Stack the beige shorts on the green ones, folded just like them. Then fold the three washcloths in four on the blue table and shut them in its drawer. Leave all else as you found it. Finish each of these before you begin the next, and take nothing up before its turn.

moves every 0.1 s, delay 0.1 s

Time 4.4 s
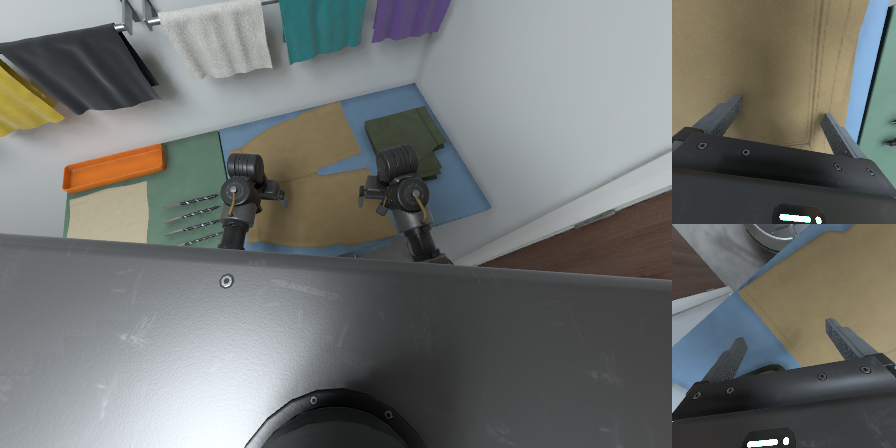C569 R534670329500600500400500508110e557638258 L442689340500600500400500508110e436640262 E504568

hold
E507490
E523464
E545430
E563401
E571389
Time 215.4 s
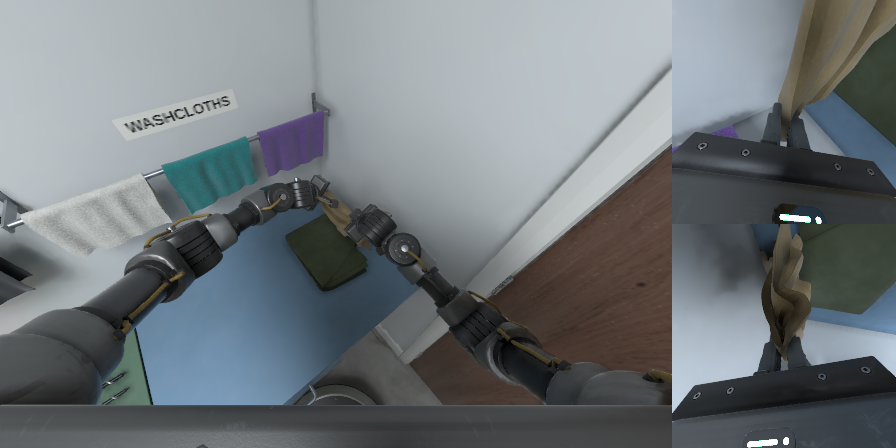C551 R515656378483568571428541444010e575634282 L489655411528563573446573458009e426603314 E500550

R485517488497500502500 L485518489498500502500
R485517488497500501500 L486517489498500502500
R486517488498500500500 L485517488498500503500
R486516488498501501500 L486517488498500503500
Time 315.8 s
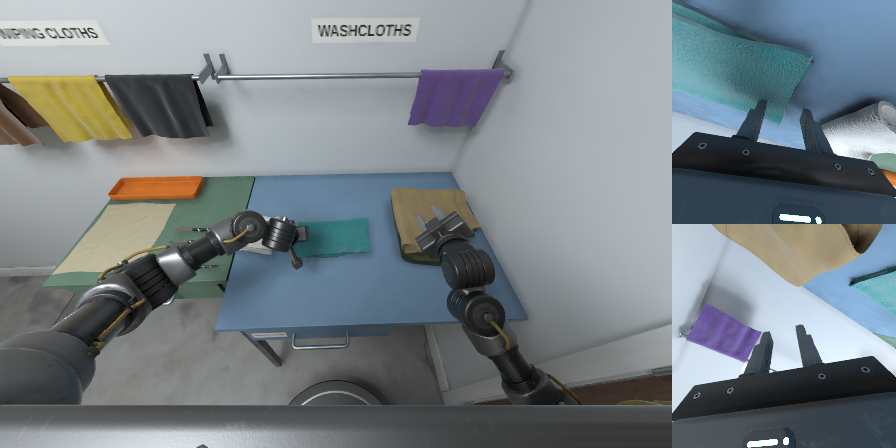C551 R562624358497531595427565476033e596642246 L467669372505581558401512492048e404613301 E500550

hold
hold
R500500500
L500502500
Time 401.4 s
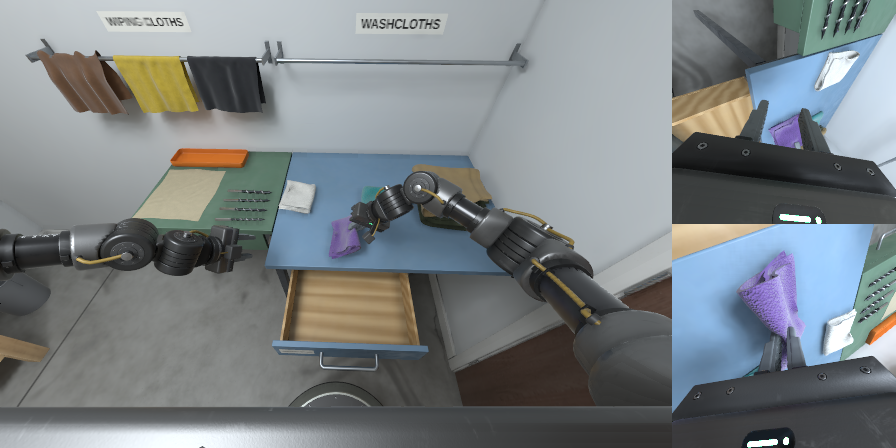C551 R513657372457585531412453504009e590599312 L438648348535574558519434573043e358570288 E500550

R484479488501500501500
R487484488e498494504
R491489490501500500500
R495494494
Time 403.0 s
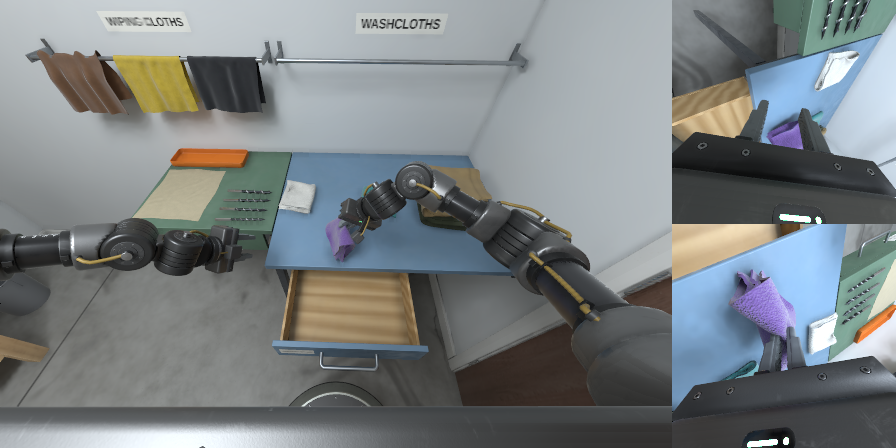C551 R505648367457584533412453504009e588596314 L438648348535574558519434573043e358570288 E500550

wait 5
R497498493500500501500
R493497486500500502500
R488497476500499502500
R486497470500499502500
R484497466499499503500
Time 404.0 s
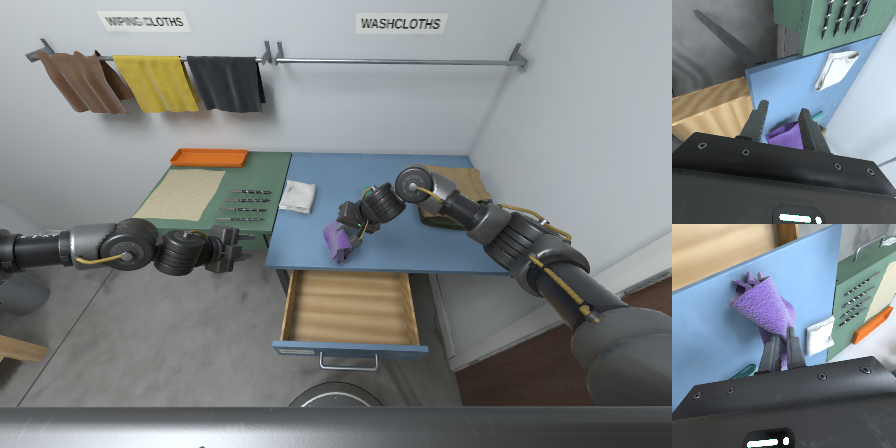C551 R503647362456583533412452503009e589598313 L438648348535574558519434573043e358570288 E500550

R483497464499499503500
R483499464499498503500
R484500464499498502500
R485501464498498502500
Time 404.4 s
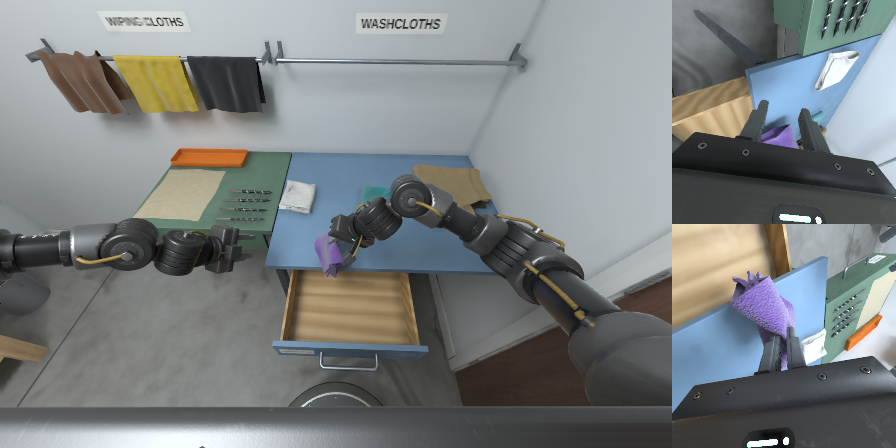C551 R497646349453582532414449502009e588602311 L438648348535574558519434573043e358570288 E500550

R485502463498499502500
R485505464498499502500
R486507464498499502500
R486510465498498502500
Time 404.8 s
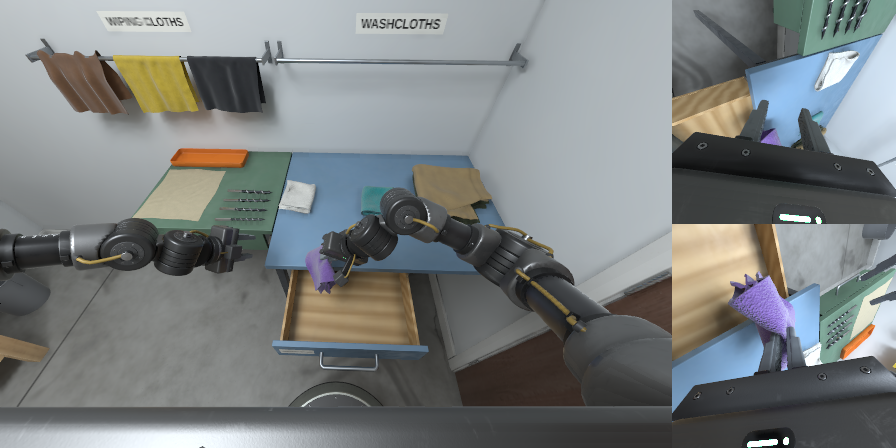C551 R491647336450582529415448502009e585606310 L439648348535574558519434573043e358570288 E500550

R487514467497498502500e495515490
R490524475497498502500e499519485
R494531484497498502500
R497537492
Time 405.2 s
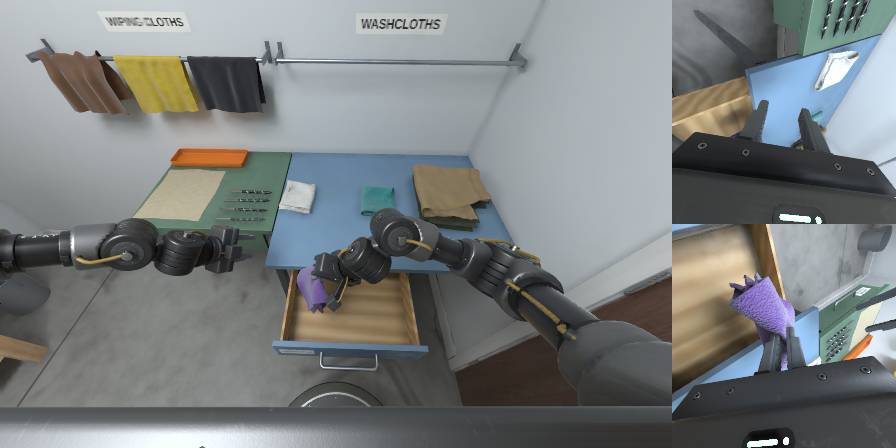C551 R486652324448582525416446502009e582611306 L439648348535574558518434573043e358570288 E500550

R499537496499499501500
R500538498499499500500
R500537499498499500500
R501531499
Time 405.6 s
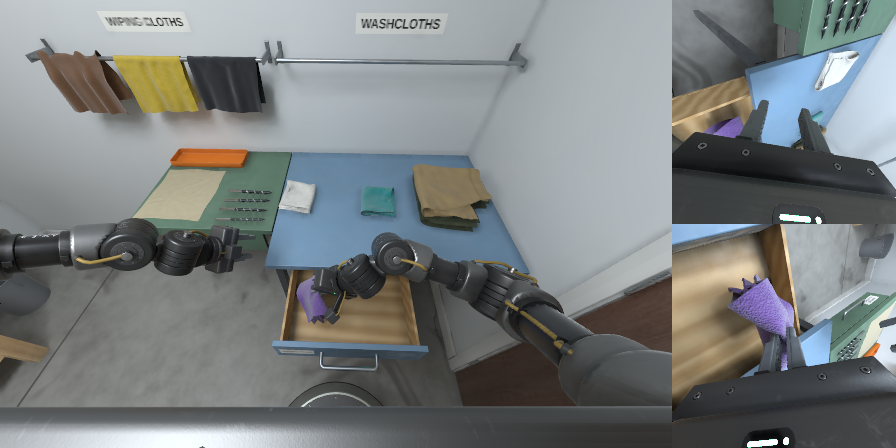C551 R485667321447582522416446502009e584620298 L438648348535574558519434573043e358570288 E500550

R502523500499499501500
R502512500
R501505500
hold
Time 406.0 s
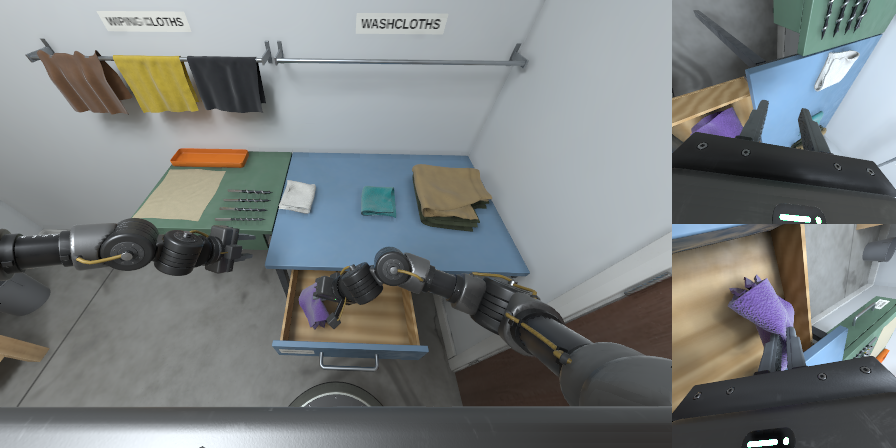C551 R486676321447582520416446502009e585624293 L438648348535574558519434573043e358570288 E500550

hold
hold
hold
hold
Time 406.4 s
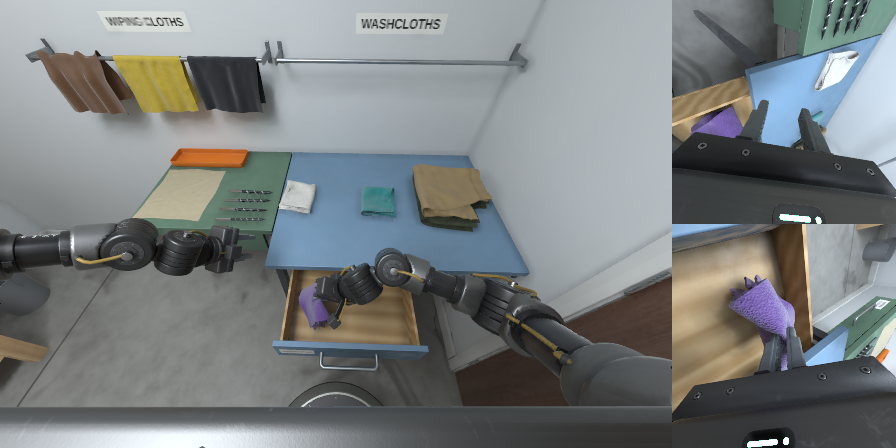C551 R486677321447582520416446502009e585624293 L439648348535574558518434573043e358570288 E500550

hold
hold
hold
R505502500e505498500
R510505499e511499498
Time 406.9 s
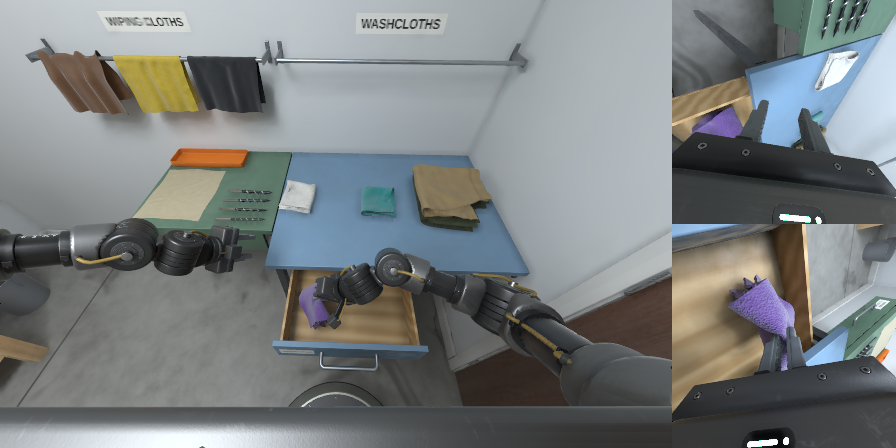C551 R486676321447582520416445502009e585624293 L439648348535574558519434573043e358570288 E500550

R518508499
R523510499
R527510500
R528510499500500500500
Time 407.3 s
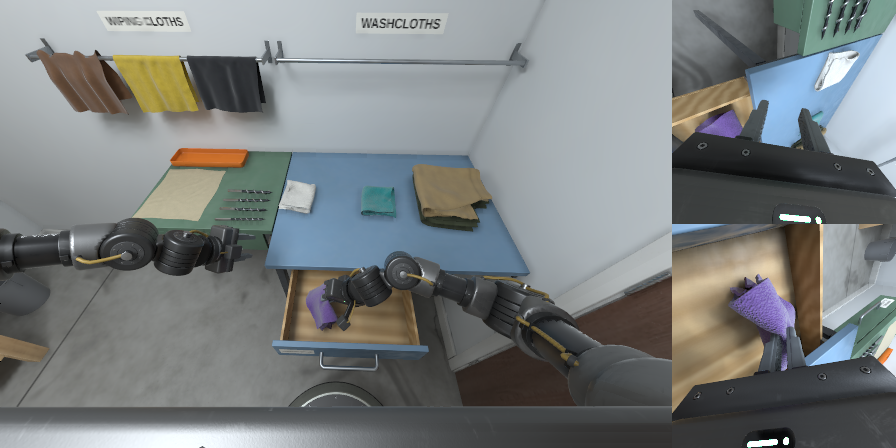C551 R493679321447582520416446502009e590624291 L439648348535574558519434573043e358570288 E500550

R529509499
R529509499500500499500
R527511500500500498500
R525515499
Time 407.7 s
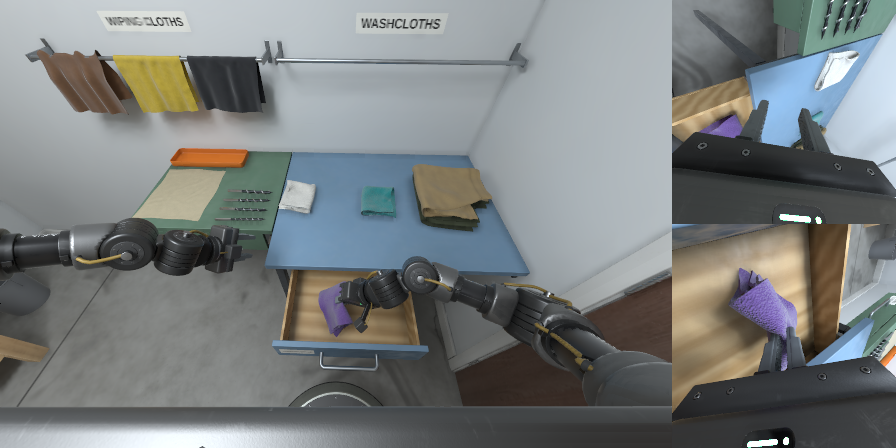C551 R503683321448583520416446502009e599623287 L438648348535574558519434573043e358570288 E500550

R523519499500501498500e515498491
R521521499e512499491
R518522500500500499500
R516524499500500499500
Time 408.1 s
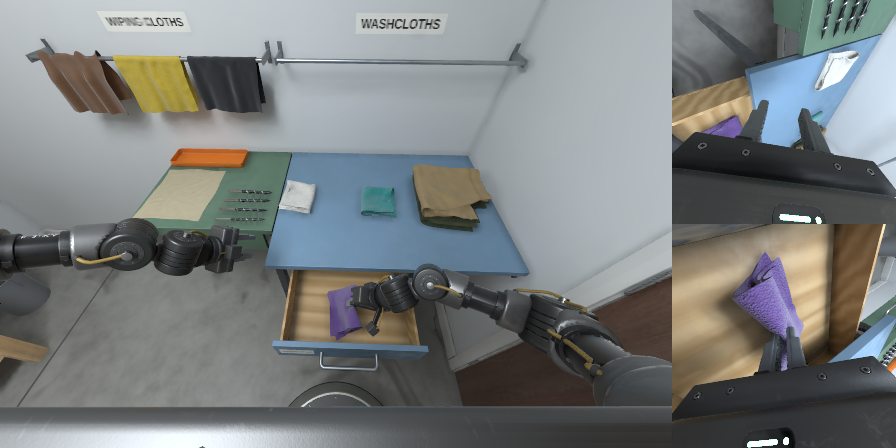C551 R512690321450584520414448503009e605623284 L438648348535574558519434573043e358570288 E500550

R514526499500500498500
R512526500
R509523500500500498500
R505517500
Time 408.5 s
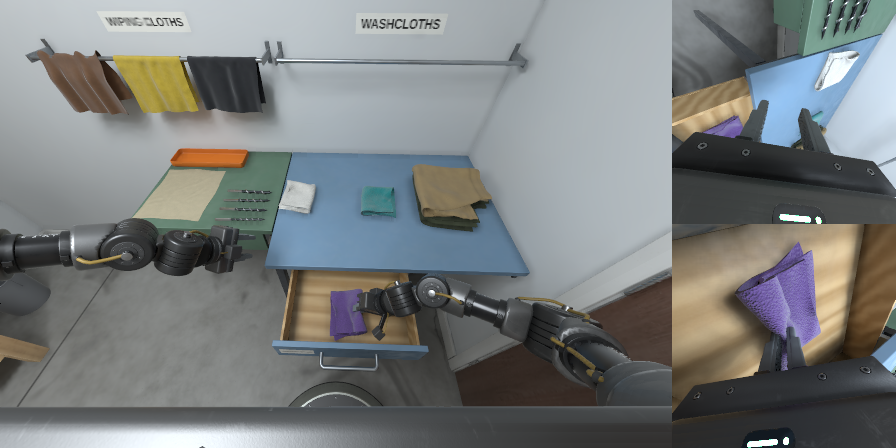C551 R517700321452585520413450502009e606624280 L438648348535574558519434573043e358570288 E500550

R502509500
hold
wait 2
R500500499500500499509
hold
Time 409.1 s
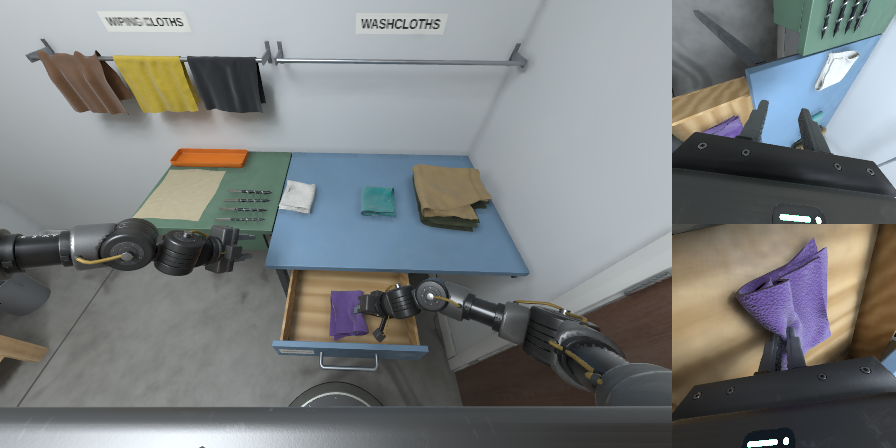C551 R518703321452586520413451502009e605626279 L438648348535574558519434573043e358570288 E500550

R500500500500500500514
R502500500
R506498500500500500511
R512495499
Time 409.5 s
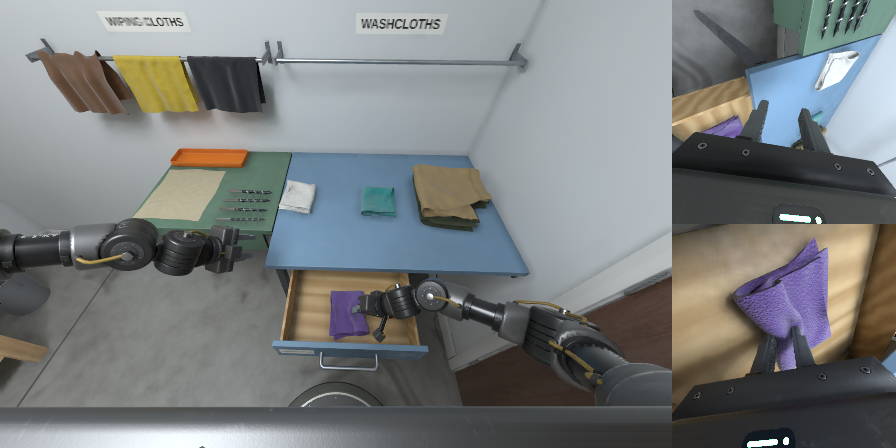C551 R518703321453586520413451502023e605626279 L439648348535574558519434573043e358570288 E500550

R516489499500500498504
R519482499501500497500
R516475501502500495503
R512471501502501494500
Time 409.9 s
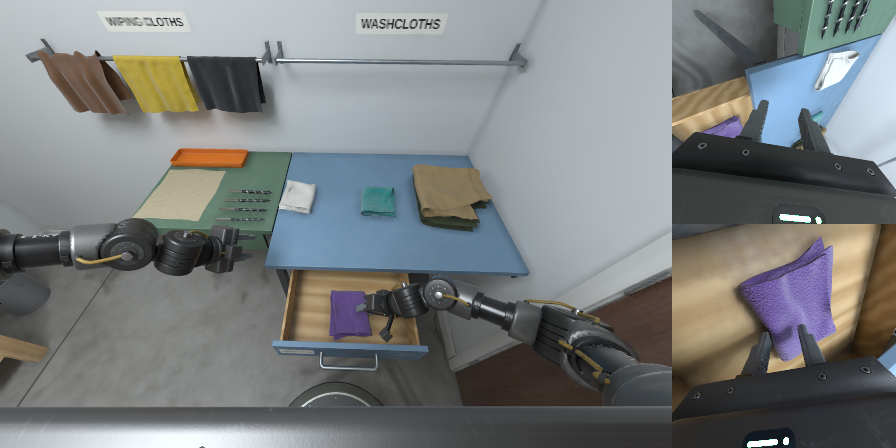C551 R523700320455587521412453502038e610623278 L438648348535574558519434573043e358570288 E500550

R506469503502502494503e505486515
R502468504502502494500
R499468507503501495503
R497469508502500496500
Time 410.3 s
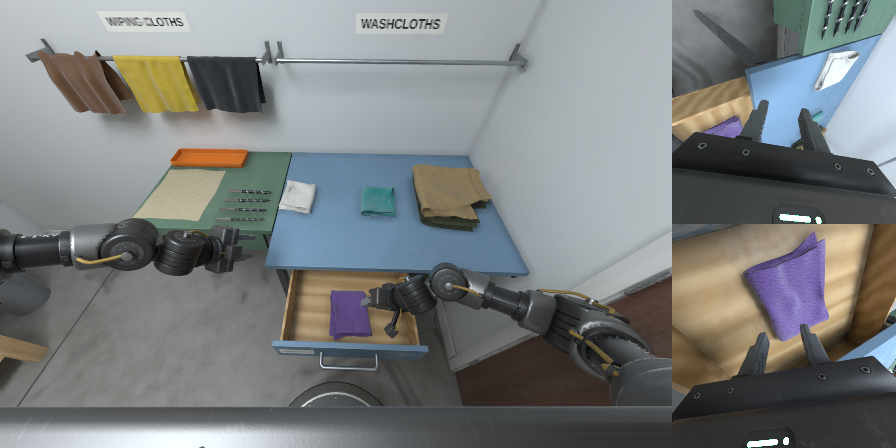C551 R527688321462589524408460503044e613618283 L438648348535574558519434573043e358570288 E500550

R496469509502501497500
R495469509502501497500
R495472509502501497503
R496478508
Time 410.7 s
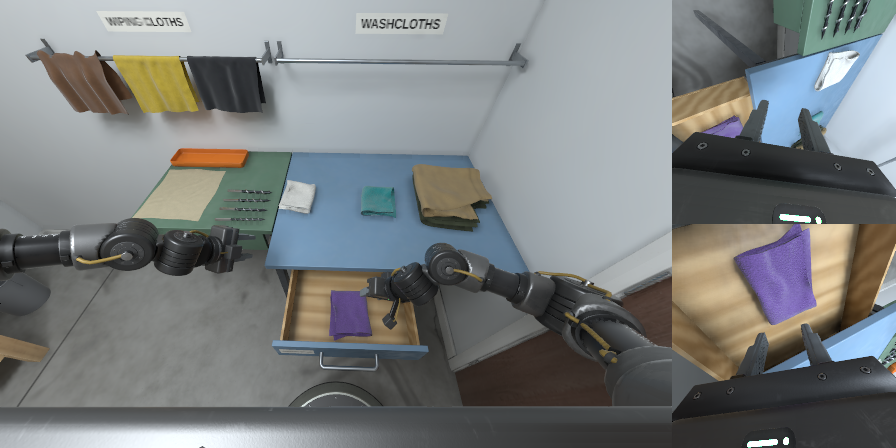C551 R525676324466590527407464502047e610614290 L438648348535574558519434573043e358570288 E500550

R497486505
R499493502
hold
hold
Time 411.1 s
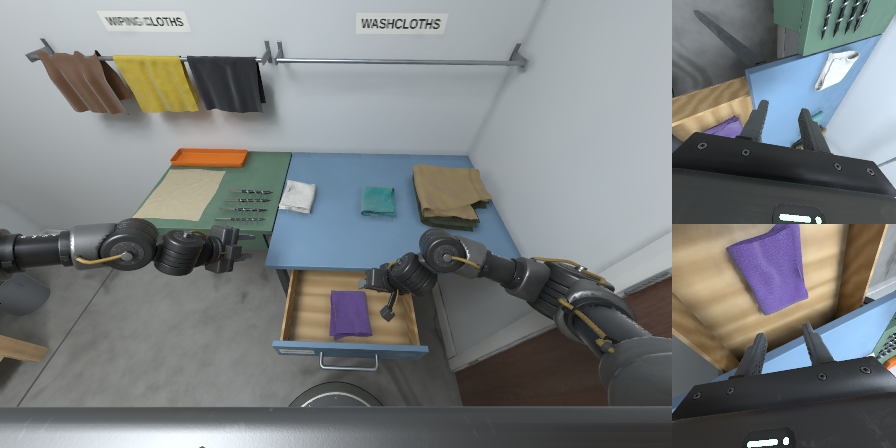C551 R524670326468590528406465503050e608610295 L439648348535574558518434573043e358570288 E500550

hold
B501500501
B508500507
B522500519
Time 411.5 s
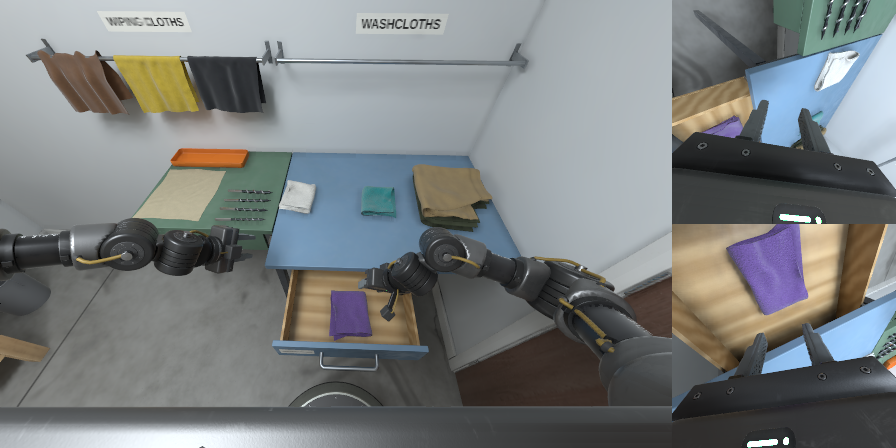C551 R524670326468590528406465502050e608610295 L439648348535574558519434573043e358570288 E500550

B538501531
R498502504 L498503504 B550501539
L498504505 B557502544
R499501502 B559502547
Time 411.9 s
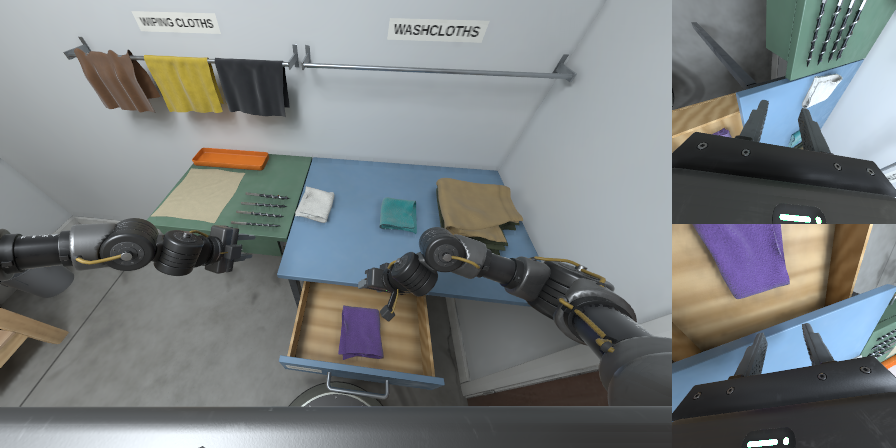C551 R524670326467590528406465503050e609610291 L438648348535574558519434573043e359570287 E500550

B555502546
B545501539
B532501529
B516500514
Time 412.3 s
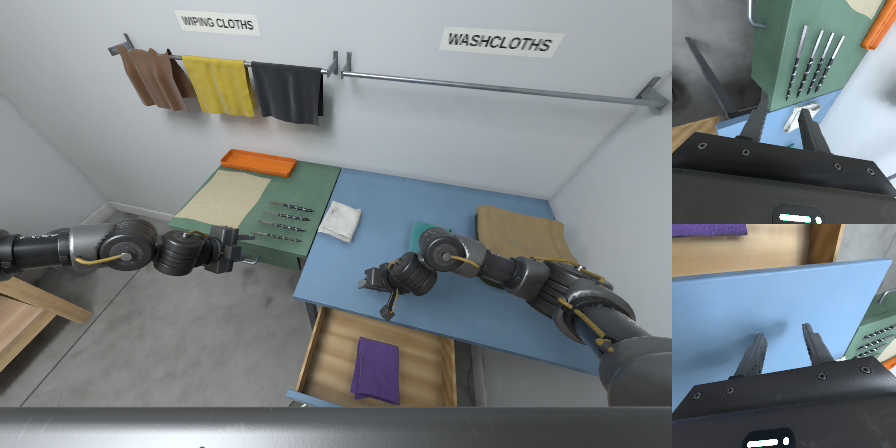C551 R524670326468590528406466503050e609610292 L438648347535574557518435573043e359570286 E500550

R502498496 L502497497
hold
hold
hold
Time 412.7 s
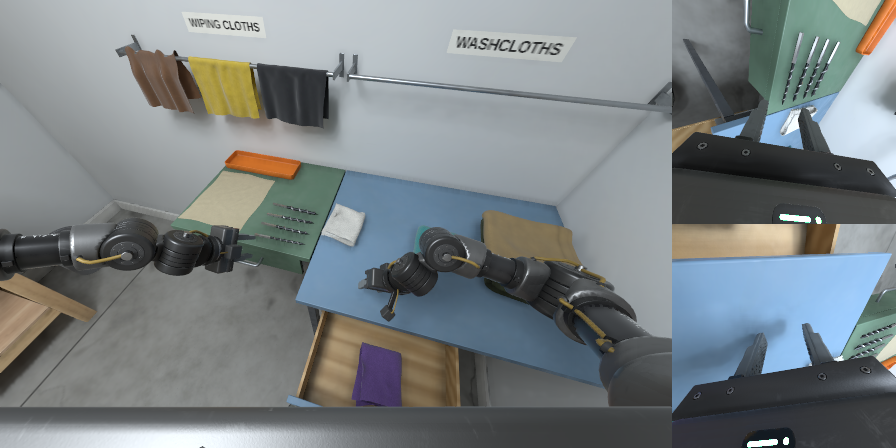C551 R524670327467590528406465502050e607610296 L438648348535574558519434573043e358570289 E500550

L499502502
hold
hold
hold
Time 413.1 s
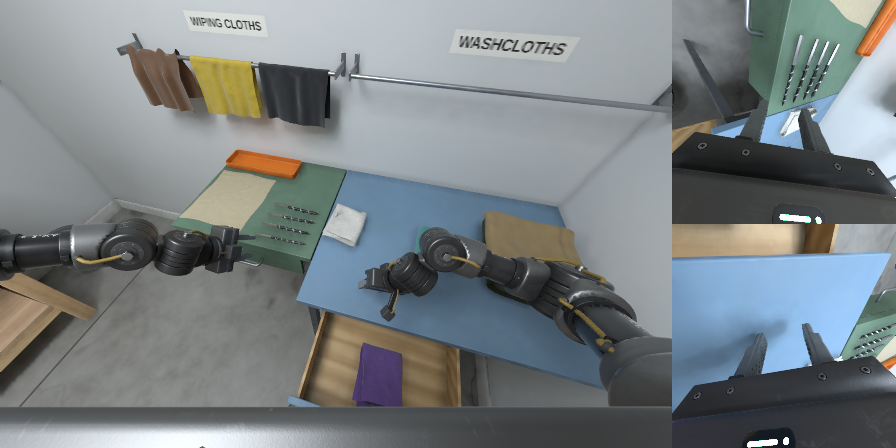C551 R524670326468590528406466503050e608610295 L439648348535574558518434573043e359570288 E500550

hold
hold
R499495508500501501500
R498489517500502501500
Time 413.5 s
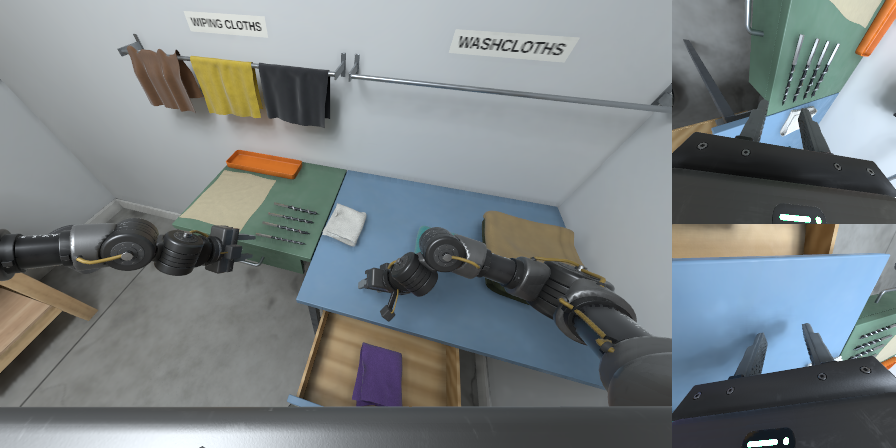C551 R524670326468590528406465503050e608610295 L439648348535574558519434573043e358570288 E500550

R497481531500503502500
R495478540500504502503
R495478548500504502500
R495482549500504501500
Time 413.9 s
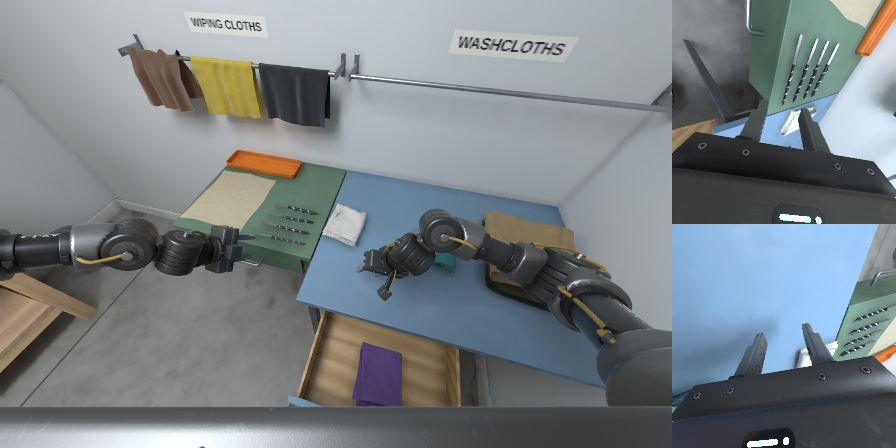C551 R523663338466589530407463506053e606606300 L438648348535574558519434573043e358570288 E500550

R496488551501505500500
R496493551501506499500
R497498553502508497500
R498500554502510494500e468484522
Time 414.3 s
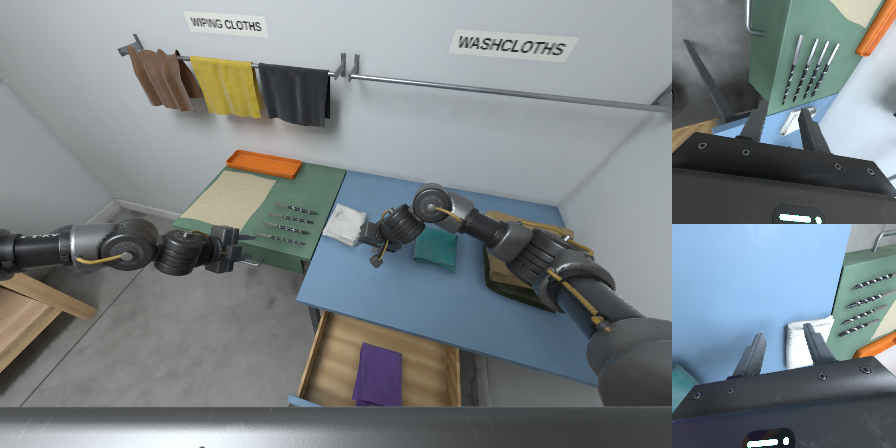C551 R521659357469589532408463512053e599601307 L438648348535574558519434573043e358570288 E500550

R498503553503512490500
R498504551502514488500
R499506542501513489500
R500505532501510492500
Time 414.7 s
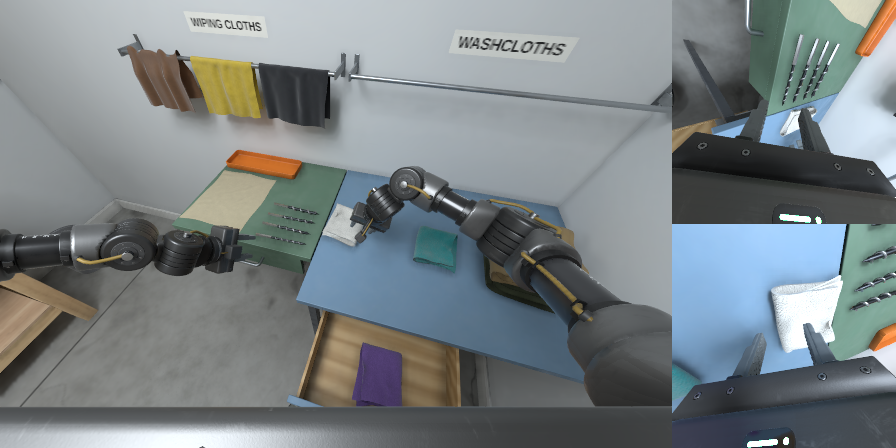C551 R521661377485591537407474526053e585595315 L438648348535574558519434573043e358570288 E500550

R501503517501505495500
R501501507
R501500501500501499500
hold
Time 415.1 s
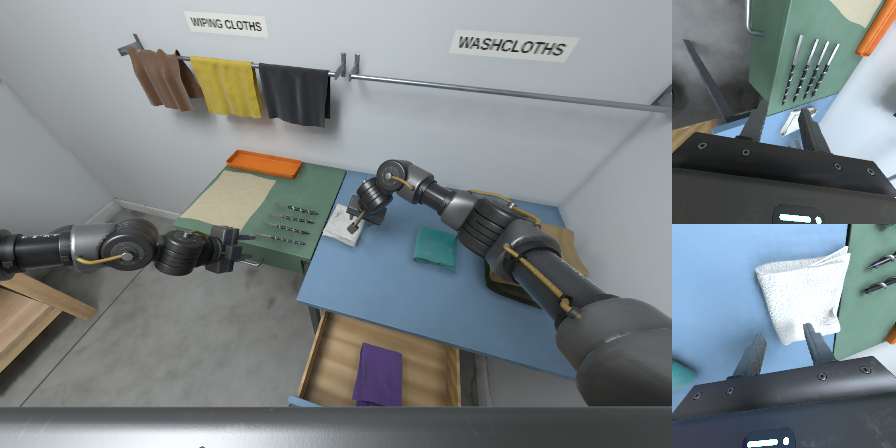C551 R521662383493592539408479532053e575592319 L438648348535574558519434573043e358570288 E500550

hold
hold
R501503501
R501507502
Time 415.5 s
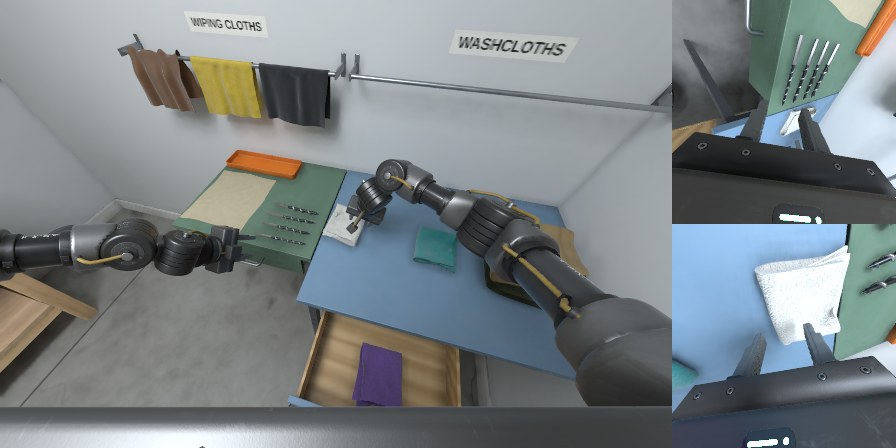C551 R521662383493592538408479533053e575592319 L439648348535574558518434573043e359570288 E500550

R501513504499501500500
R501516505
R501518505499501500500
R500518503
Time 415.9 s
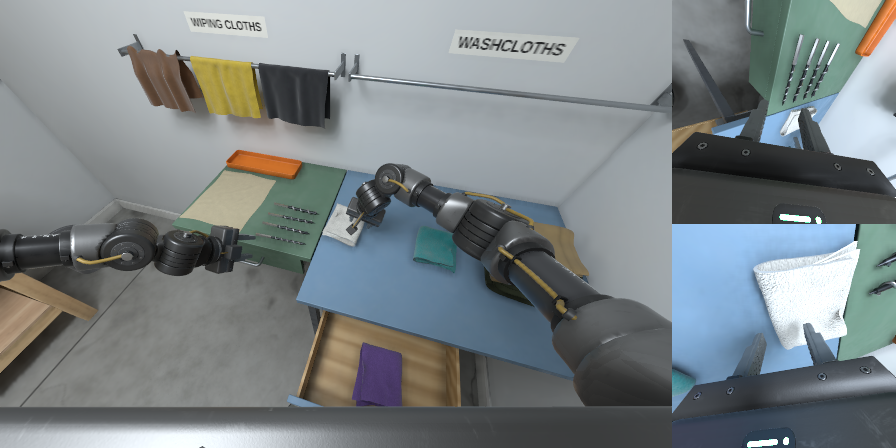C551 R521667385494592538408480534053e573593319 L438648348535574558519434573043e358570288 E500550

R500518501
R501518500
R501515500500500500500
R500512500
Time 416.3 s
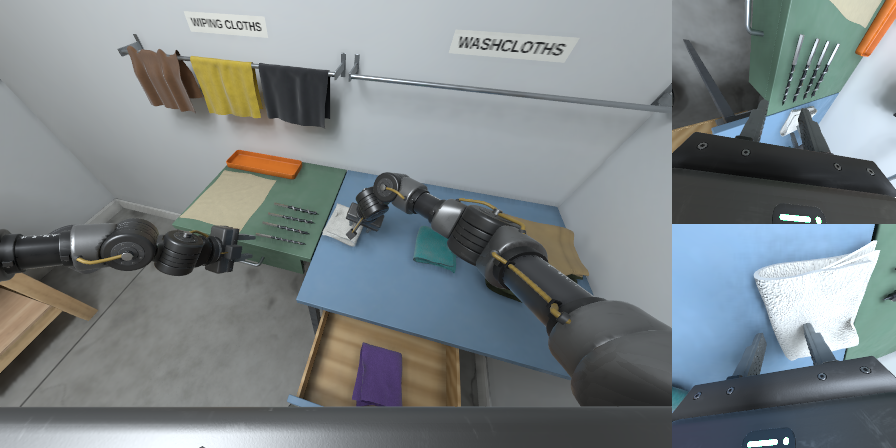C551 R521673386494593537408480534053e570596318 L438648348535574558519434573043e358570288 E500550

hold
R500503500
hold
hold
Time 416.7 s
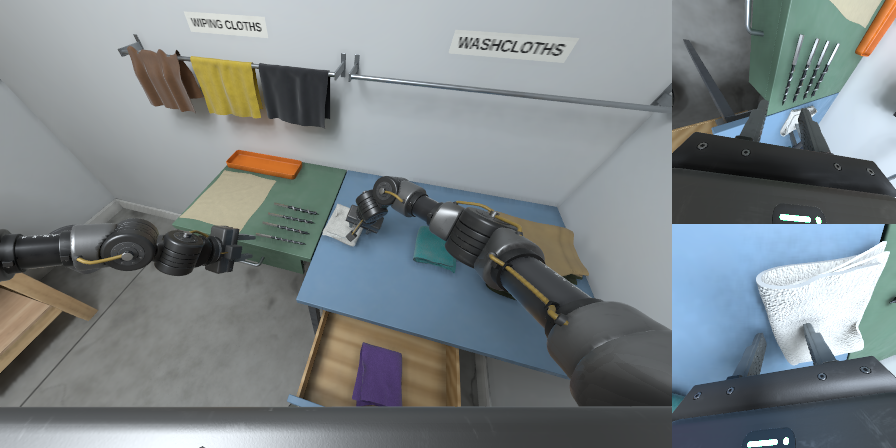C551 R521675386494593537408480534053e570597317 L438648348535574558519434573043e358570288 E500550

R499502500500500501497
R498502500500500501493
R497502501501500502500
R496502501501500503495
R496502502501500504500
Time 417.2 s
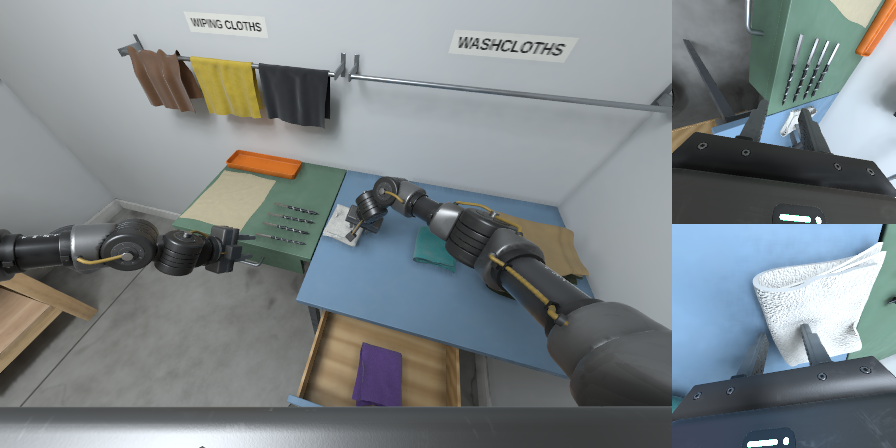C551 R521675386493592538408479534046e570597317 L438648348535574558519434573043e358570288 E500550

R497501501501500504496
R496502502501500504500
R497502501501500504495
R496502502502500504500e507501499
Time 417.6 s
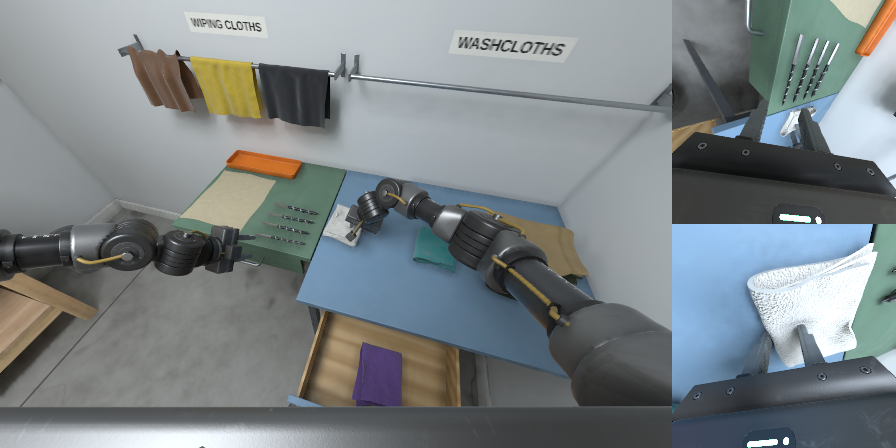C551 R520675386489591539409474534037e572598316 L438648348535574558519434573043e358570288 E500550

R497501502502500505495
R496502502502500506500
R498502502502500507495
R497502501503500508500
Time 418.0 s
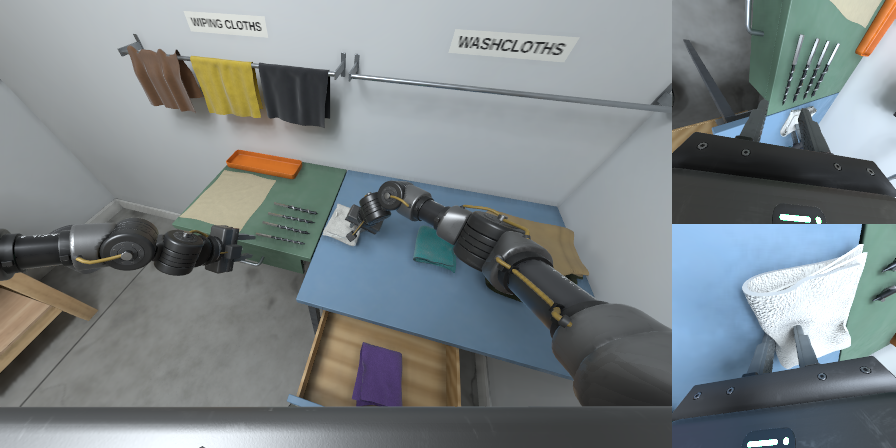C551 R518675387483590541411468533028e574599316 L438648348535574558519434573043e358570288 E500550

R497502501503500509495
R496502502503500509500
R496502502503500508494
R496502502
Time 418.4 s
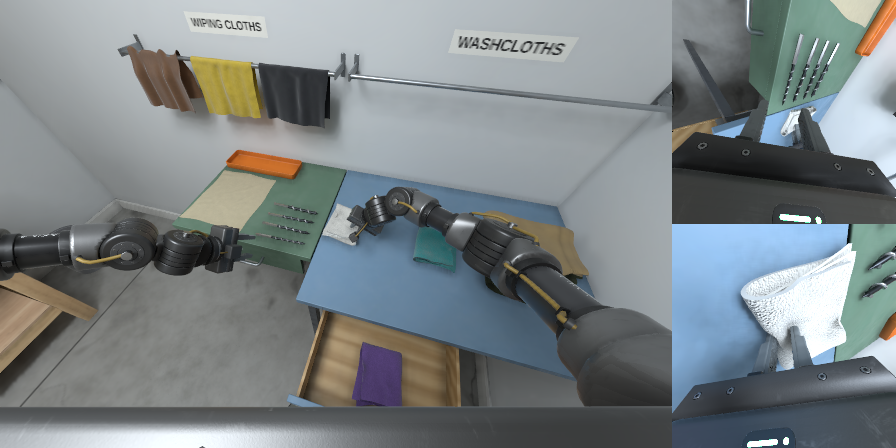C551 R518675387474586544415458532019e579602314 L438648348535574558519434573043e358570288 E500550

R497501502501500503500
R497501501501500501494
R498501501
hold
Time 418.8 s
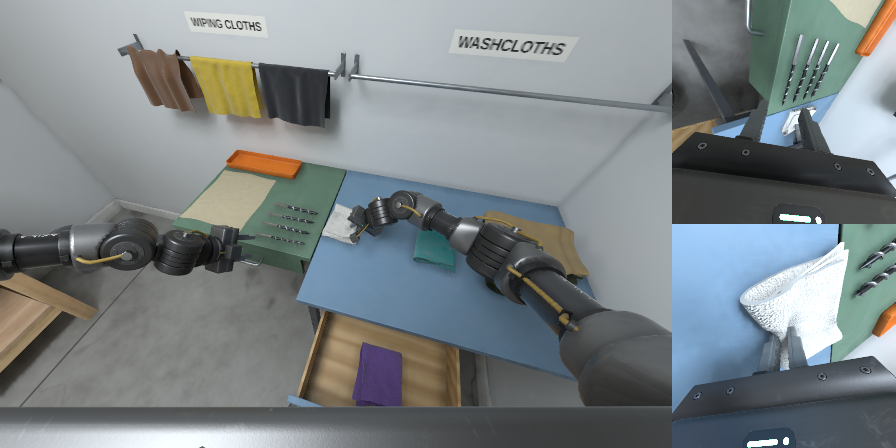C551 R517675388470584546417453531011e581603312 L438648348535574558519434573043e358570288 E500550

hold
R500501500500500500496
hold
R500502500
